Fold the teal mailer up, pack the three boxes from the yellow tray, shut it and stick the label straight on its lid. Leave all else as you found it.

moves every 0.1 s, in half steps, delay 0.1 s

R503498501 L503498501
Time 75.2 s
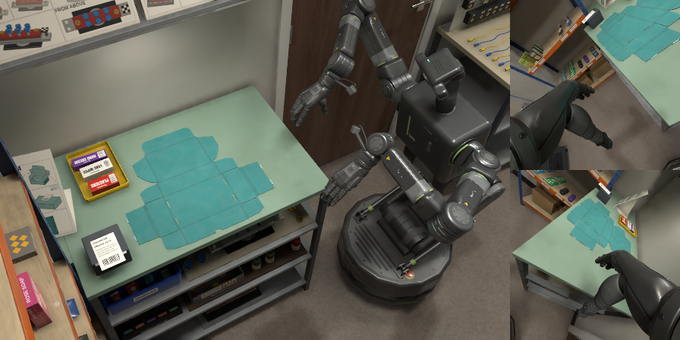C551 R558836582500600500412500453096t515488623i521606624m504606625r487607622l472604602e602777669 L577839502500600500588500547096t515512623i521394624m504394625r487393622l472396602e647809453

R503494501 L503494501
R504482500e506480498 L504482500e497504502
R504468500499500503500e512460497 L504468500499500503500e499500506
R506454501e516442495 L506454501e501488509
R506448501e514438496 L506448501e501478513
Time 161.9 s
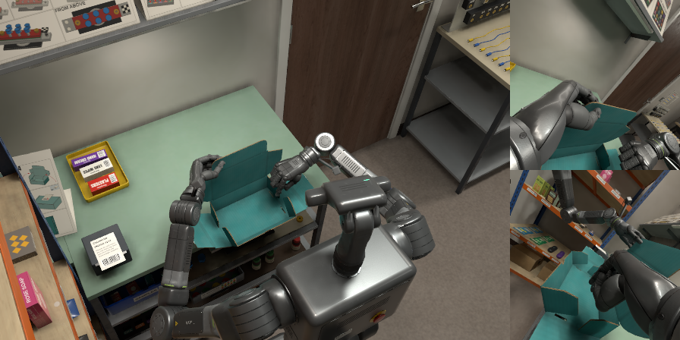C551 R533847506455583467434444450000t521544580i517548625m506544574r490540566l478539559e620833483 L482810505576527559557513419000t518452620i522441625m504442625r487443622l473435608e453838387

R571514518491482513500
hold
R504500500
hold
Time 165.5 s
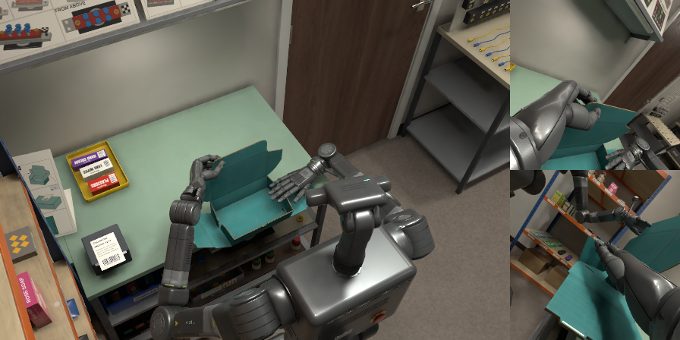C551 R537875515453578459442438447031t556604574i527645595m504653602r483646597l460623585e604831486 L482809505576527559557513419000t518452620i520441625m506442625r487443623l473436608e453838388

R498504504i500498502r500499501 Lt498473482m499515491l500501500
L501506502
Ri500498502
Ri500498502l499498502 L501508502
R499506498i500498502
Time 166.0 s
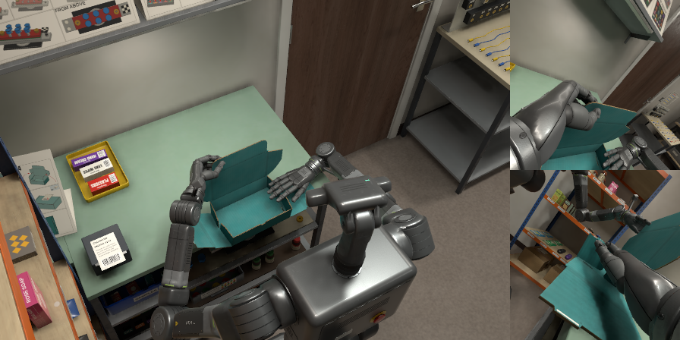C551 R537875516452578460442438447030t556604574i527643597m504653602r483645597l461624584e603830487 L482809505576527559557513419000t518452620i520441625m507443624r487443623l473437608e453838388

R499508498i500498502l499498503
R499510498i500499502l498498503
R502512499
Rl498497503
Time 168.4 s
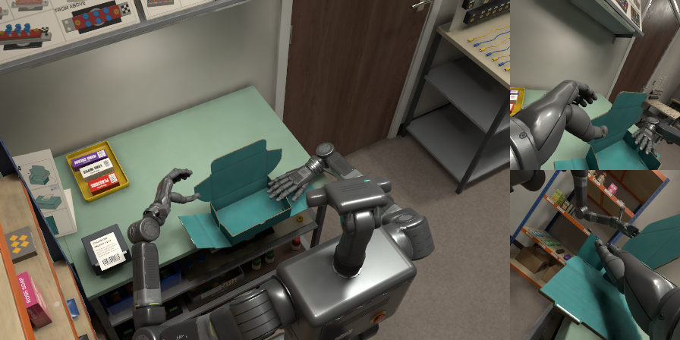C551 R536876517451577460444437447030t556604574i526643597m504653602r483645598l460623584e601829487 L458816487576543549533539414059t515490624i521416625m504416626r487416622l473413609e445832371

R504516495 L467516471517520534500
R504516495i503494506 L469516470517520534500
Ri503493507l498494506 L470516472516520532500
R502516496 L472516471516520532500
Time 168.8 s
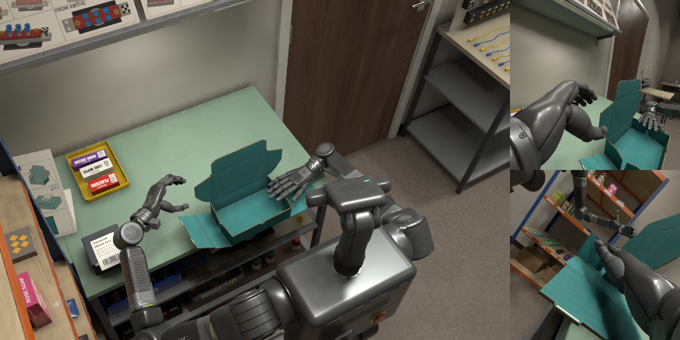C551 R536875517451577460444437447029t556604574i527642598m504653602r483645598l460622586e601830487 L452820481571554545512554417060t515490624i521416625m504416626r487415622l472413609e445832372

Ri503497503 L470514472517520534500
R502514496i503498502l498494506 L470516472517520534500
L475524476517522534500
Ri503498502l498495505 L478532481515522535500
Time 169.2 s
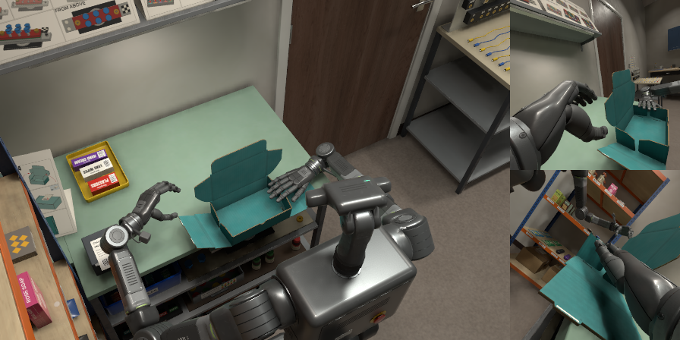C551 R536875517451578460444437447029t556604574i528642598m504653602r483645598l460622586e601830487 L446824475564564543488563424060t515490624i521416625m504416626r487415622l472413609e445832373

Ri502498502 L481538486514520534500
L484540486514520534500
Ri501498502 L484542486516520532500
Rl498495505 L484542486517520534500
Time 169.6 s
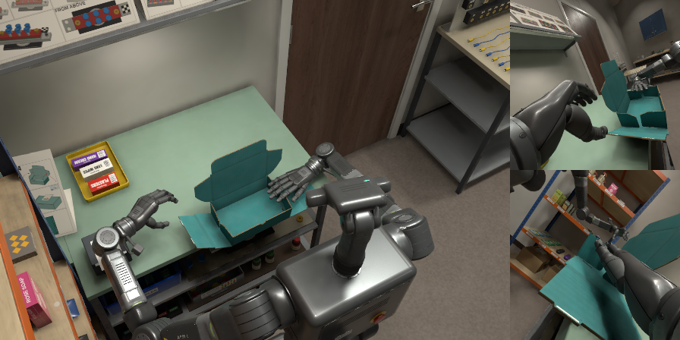C551 R536875517451578460444437447030t556604574i528643597m504653602r483645598l460622586e601830487 L441833472554573543461566436060t515490624i521416625m504416626r487415622l472413609e444831376

L484544486516520532500
Ri500498503 L485542488514520534500
Ri500499502l498495505 L485542488514520534500
R502516496i500498503 L484542486517520534500
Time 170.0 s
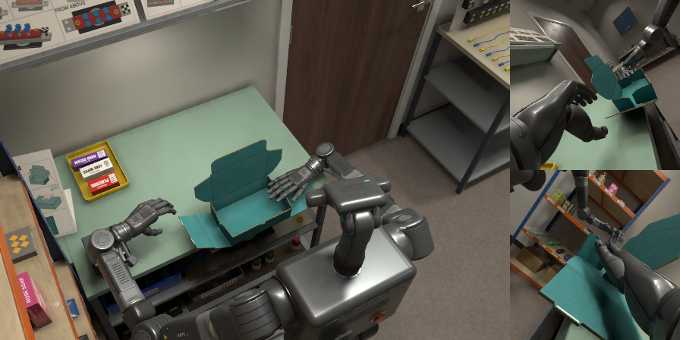C551 R536875517451578461444437447030t556604574i527644596m504653602r483645598l460622585e601830487 L438840470544578544442562448060t515490624i521416625m504416626r487415622l472413609e444830378

L484544486517520534500
Ri501497504l498495505 L484544486516520532500
L484544486514520534500
Ri502497503 L485538488514518529500
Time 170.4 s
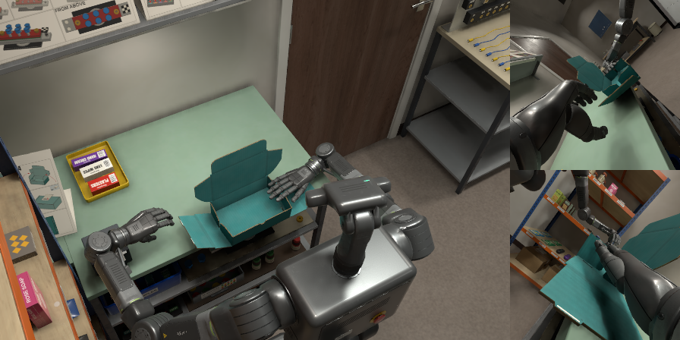C551 R536876517451578460444437447031t556604574i526646594m504653602r483645598l460623585e601830487 L434849467533581548423553463060t515490624i521416625m504416626r487415622l472413609e444830378

L491522494509512521500
hold
Ri503496504l498495506
hold
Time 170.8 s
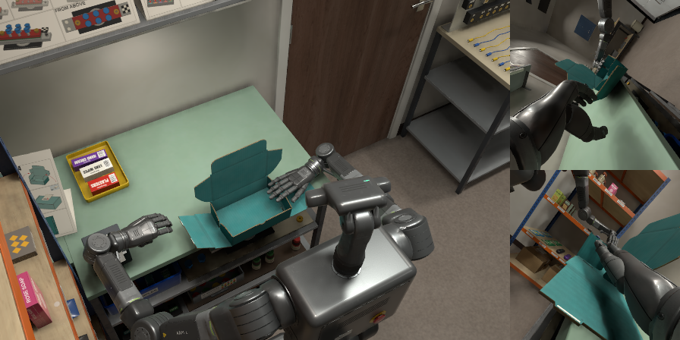C551 R536876517451578461444437447030t556604574i527644596m504653602r483645598l460624584e601830487 L433852466528582550417547470060t515490624i521416625m504416626r487415622l472413609e444830378

Ri502496505
Ri502496505
Rl498493508 L502500499
Ri502496504 L502498499
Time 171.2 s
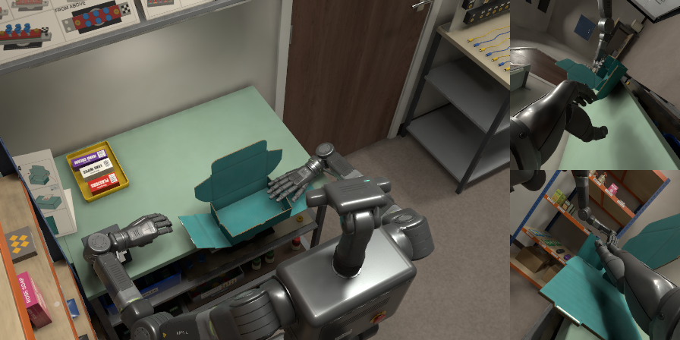C551 R536875517451577461444437447030t556604574i527643597m504653602r483645598l460624584e601830487 L433852466528582550417547469060t515490624i521416625m504416626r487415622l472413609e443830378

Rl498492508 L502498499
R505516497l498491509
Ri501497503
R503514498l498494506
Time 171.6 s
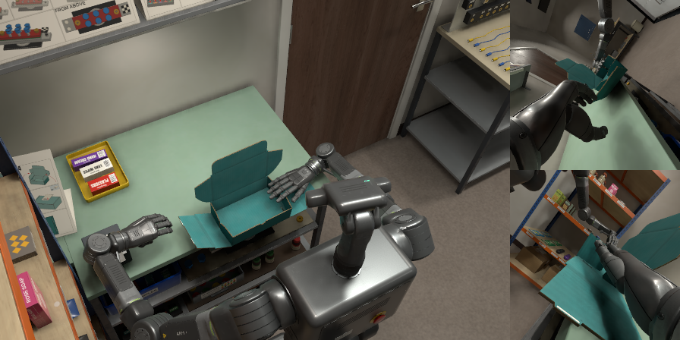C551 R536875517451578461444437446029t556604574i527642598m504653602r483645598l460622586e601830487 L433852466528582550417547469060t515490624i521416625m504416626r487415622l472413609e444830378

Rl498495505
Ri501497503
Rl498495504 L510514505
Rl498495504 L521534510
L531552516
Rl498495505 L532556517
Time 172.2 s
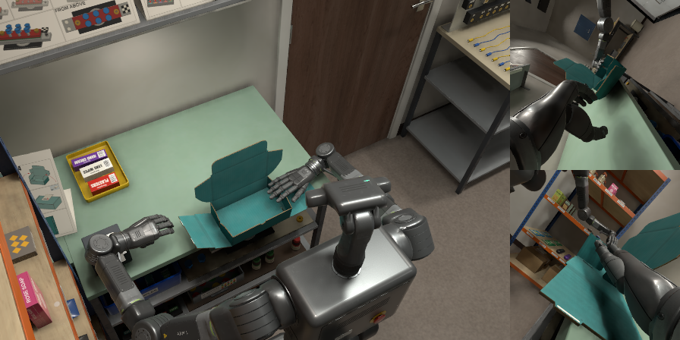C551 R536876517451578461443437447029t556604574i527642598m504653602r483645598l460622586e601830487 L435856467528582550417547469060t515490624i521416625m504416626r487415622l472413609e446832378

R502514496i501498503l498494506 L537530521508500502500
L542492525518500505500
Rl498494506 L542464525528502510500e515516483
Ri502499502 L536460522532504513500e514514484
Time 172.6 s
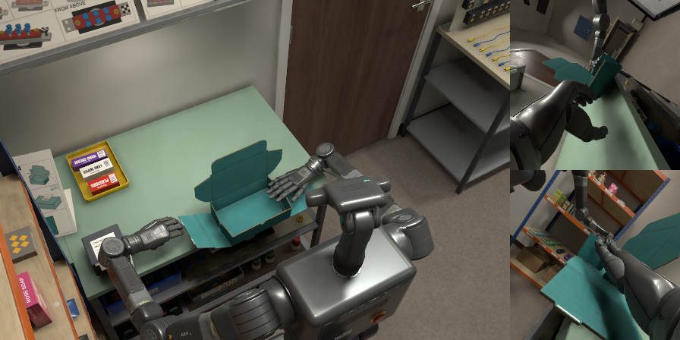C551 R536876517451578460443437447030t556604574i526643597m504653602r483645598l460622586e601830487 L442860471526579556416547473060t515490624i521416625m504416626r487415622l472413609e449836377

L532464520535504513500e516516488
L531466523536504512500
Rl498495505 L535464525536506512500
Ri503495506 L538466526535506513500
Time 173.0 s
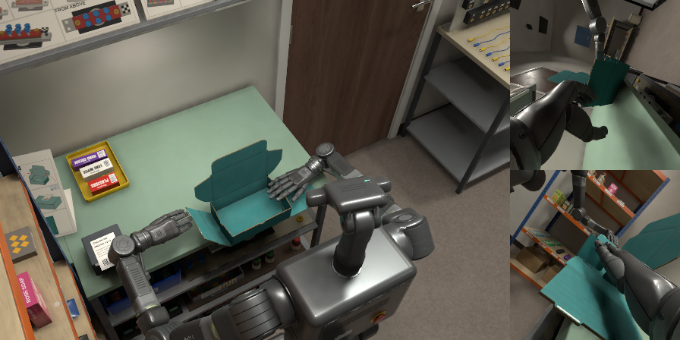C551 R536875517451578460443437447031t556604574i526646594m504653602r483645598l460622586e601829487 L448853476522566572412545486060t515490624i521416625m504416626r487415622l472413609e453840376

L546468530527506509500
Ri503494506l499495505 L553472535514506503500m499499499
L561474539504504500500
Ri503496504 L564476540500500500500
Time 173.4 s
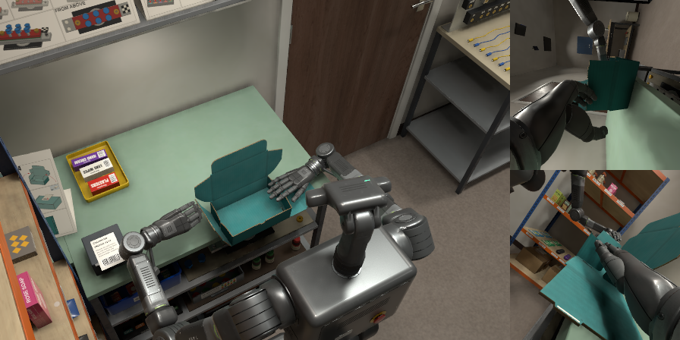C551 R536876517451578460443437447030t556604574i526644597m504653602r483645598l460622586e601829487 L457846482522556580409542496059t515490624i521416625m504416625r487415622l472413609e457842379

L562482537499496503500
Rl498495505 L555490531498494504500
L549498525495490508500
L547506522493486512500
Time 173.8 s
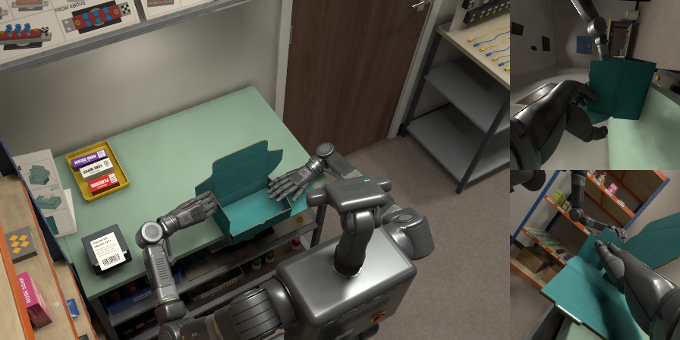C551 R537876517451578460443437447030t556604574i527643597m504653602r483645598l461622586e601830487 L468844488519557580409540493059t515490624i521417625m503416625r487415622l472413609e460844381

L546512520491480515500m501500501
L545520519487476518500m501501501r500501500l500501500
Rl497496505 L540528515487474520500i501497501
L535532511486474523500t500498501i501499501m500501500l500503500
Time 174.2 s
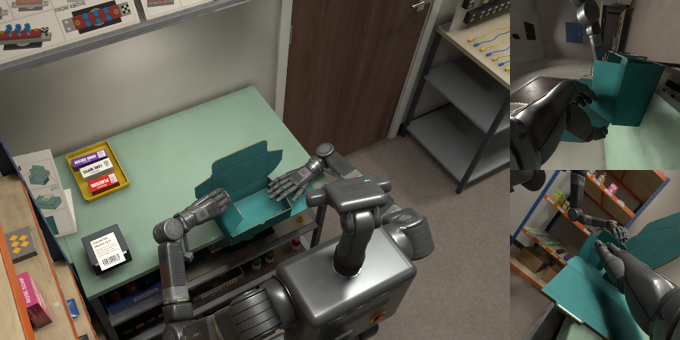C551 R536876517451578460443437447030t556604574i527643597m504653602r483645598l461622586e601829487 L476847492502563577407529478058t515490624i520419625m504416626r487415622l472413609e462846380

Rl497496505 L530536507487476520500t500497500i501501500r500502500
L525536505489480516500t500492500i500504500m500502500r500506500l500505500
Rl498493507 L517538504491484515500t501480497i500510499m500505499
Rl498493508 L511536502493486512500t502469493i500516497m500510498r500506500l500505500
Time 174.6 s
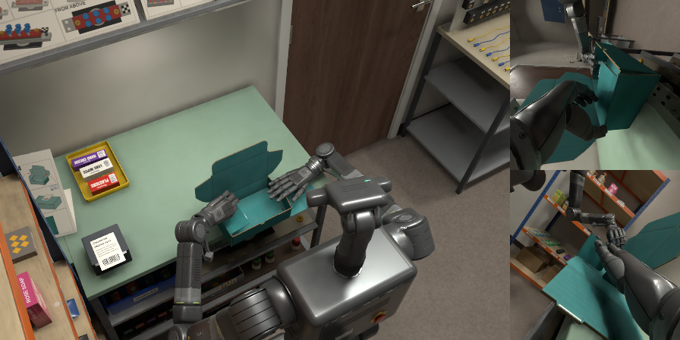C551 R537875517451578461444437447030t556604574i527643597m504653602r483645598l460624584e601830487 L481853493482568571409515463051t515485624i520422625m504417626r488419622l472418609e465848380

L504534500495488510500t503469492i500517497m500511498r500505500l500505500
Rl498495505 L505536497494492509500t505471492
Ri503498502l498492508 L506536498493496507500t507472491i500511497
Rl497491508 L507534500491500508500t509472491i500514497m500507499r500502500l500502500
